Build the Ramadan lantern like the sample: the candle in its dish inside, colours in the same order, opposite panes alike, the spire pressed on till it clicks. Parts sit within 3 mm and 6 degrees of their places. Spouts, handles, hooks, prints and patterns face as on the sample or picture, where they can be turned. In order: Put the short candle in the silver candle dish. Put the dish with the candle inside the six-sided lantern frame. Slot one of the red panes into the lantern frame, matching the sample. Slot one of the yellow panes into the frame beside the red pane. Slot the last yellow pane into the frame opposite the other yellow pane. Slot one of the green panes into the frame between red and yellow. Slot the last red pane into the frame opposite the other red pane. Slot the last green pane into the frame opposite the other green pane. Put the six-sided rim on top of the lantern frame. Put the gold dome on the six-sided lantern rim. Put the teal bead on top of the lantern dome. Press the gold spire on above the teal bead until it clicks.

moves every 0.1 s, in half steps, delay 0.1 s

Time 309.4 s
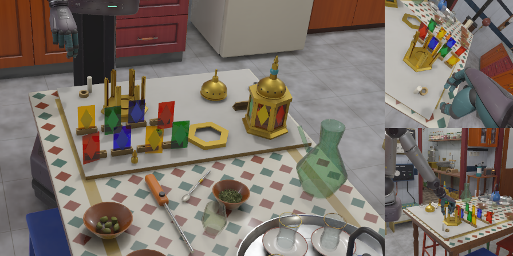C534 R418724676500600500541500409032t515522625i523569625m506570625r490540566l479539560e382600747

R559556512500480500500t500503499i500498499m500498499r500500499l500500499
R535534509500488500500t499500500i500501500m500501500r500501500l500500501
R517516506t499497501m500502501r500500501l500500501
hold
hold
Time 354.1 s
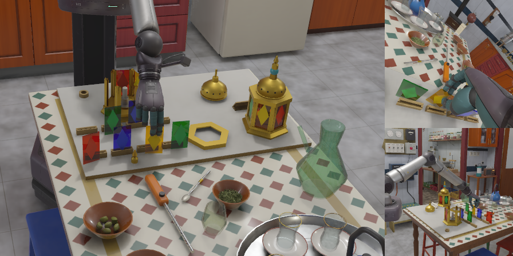C534 R486739599501599490512490401010t515534624i524559625m506559626r490540566l479539560e458640702

Rt500504500i500495500m500494500
Rt500504500i500495500m500494500
Ri500495500
Rt500505498i499498499m500498498
Rt501511496i498496498m499496497r500500497l500500497
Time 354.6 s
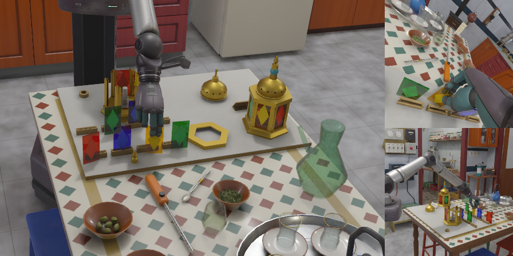C534 R486740599501599490512490401000t515537625i524553626m507552626r490540566l479539560e459641701

Rt501516494i498495497m499494496
R498496502t501514495r500500497l501500497
R498488502i499493497m499493496r500500497l501501498
R498480502l501501498
R498468502r500500497l500500498
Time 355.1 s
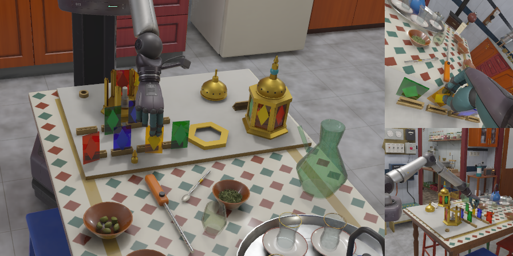C534 R486740599501599490512490401000t515539624i523553625m506552625r490540562l479540556e459641701

R498460502m500493497r500500497l500500498
R498458502
R498462502r500501497l500501498
R499476504
hold
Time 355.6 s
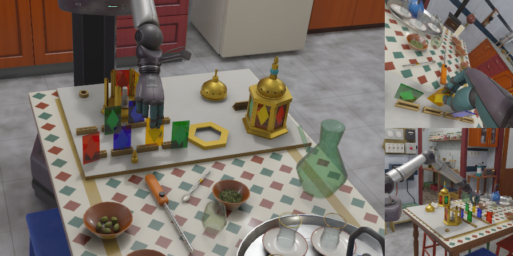C534 R486733599501599490512490401000t515539624i524553625m506552625r490540558l479540553e457636703

R500494502t501514495r500501499l500501499
hold
hold
Rr499501499l500500499
R495488505500504500500
R492470511500510500500
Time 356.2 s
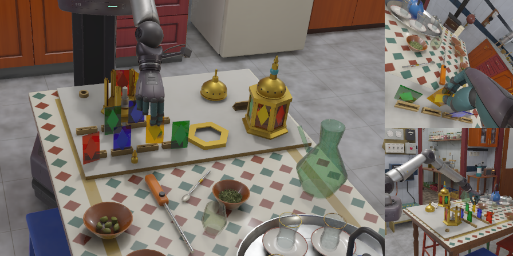C534 R486732599501599490512490401000t515539624i524553625m506552625r490542556l478542551e457636703

R486444520500518500500
R478416528500528500500
R471396541500538500500
R463388552500544500500
R452392564500546500500
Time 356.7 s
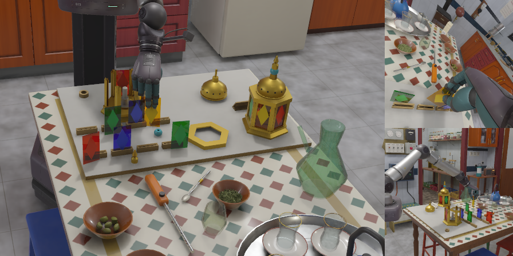C534 R483718604499600490495490401000t515539624i524553625m506552625r490542556l478542551e461628711

R442402574502546502500
R433420586502546502500
R427440597502546502500
R421466604502546502500
R419492608502546502500e513468574
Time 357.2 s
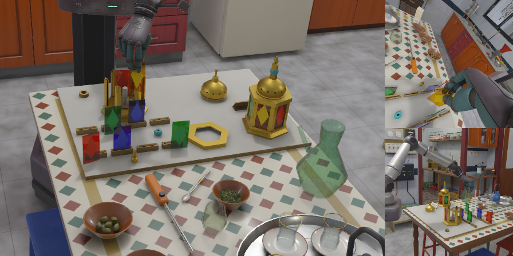C534 R470700621496600491462490408000t515539624i524553625m506552625r490542556l478542551e466615730

R419516604502546502500
R425534599502544500500
R436542585502540502500
R450542565500532502500
R466534544500522502500
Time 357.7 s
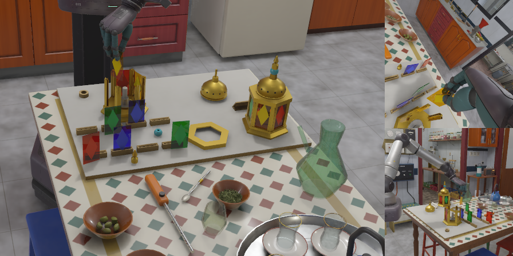C534 R455705641493600493436490424000t515539624i524553625m506552625r490542556l478542551e470611743

R481528525
R492518511
R495510503
hold
hold
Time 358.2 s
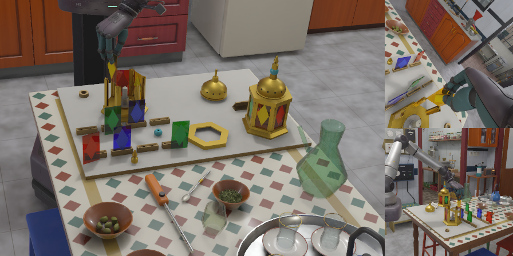C534 R452710645492599494431490429000t515539624i524553625m506552625r490542556l478542551e473613744

hold
R500498502502502500500
hold
R500500502
R500502502
R498506502
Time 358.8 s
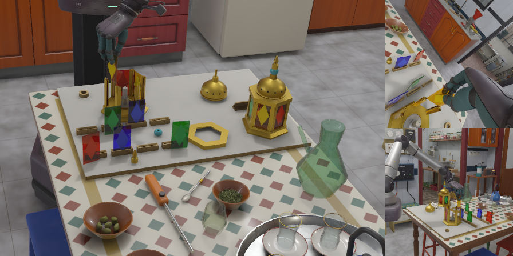C534 R452710645492600495430490429000t515539624i524553625m506552625r490542556l478542551e473613744

R498510502
R498512502
R497512504
hold
hold
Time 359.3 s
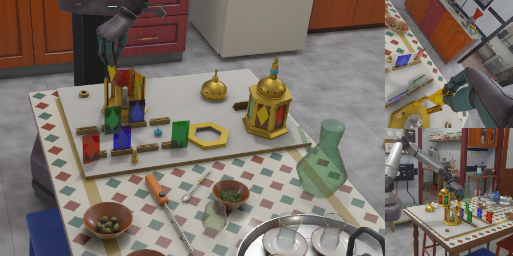C534 R452712645492600495430490429000t515539624i524553625m506552625r490542556l478542551e474614743

hold
hold
R498516502
R498534502
R498560502
R500574502
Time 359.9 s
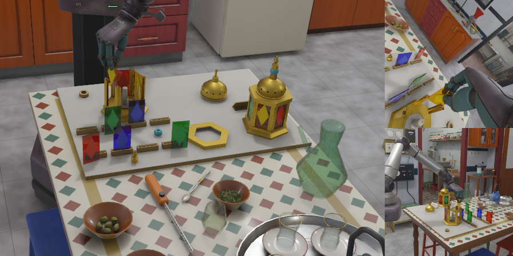C534 R452716645491600495430490429000t515539624i524553625m506552625r490542556l478542551e475616742

R500580502
R500578502
R498562502
R498544502t502511496i499495498m500494497
R498526502t500504499i500498499m500498499
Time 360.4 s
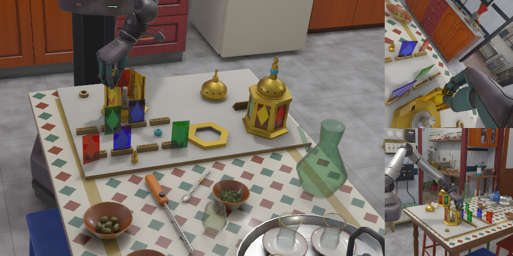C534 R452732645491599495430490429000t515539624i524553625m506552626r490542556l478542551e482625737

R498516502t500499500i500501500m500501500
Rt500497500i500503500m500503500
Rt500495500i500505500m500505500
Rt500492500i500509500m500510500r500500503l501499504
Rt500495500i500507500m500508500r500499503l500499503
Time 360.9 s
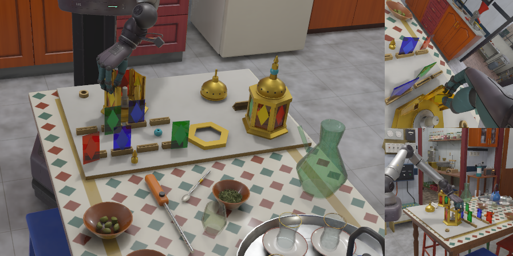C534 R452735645492600495430490429007t515535624i524557625m507556626r490542556l478542551e483628736

Rm500504500r500498507l501498506
Rr500500504l500500503
R500488502r500500503l500500503
R500470502r500500502l500500502
R500448502500496500500r500500502
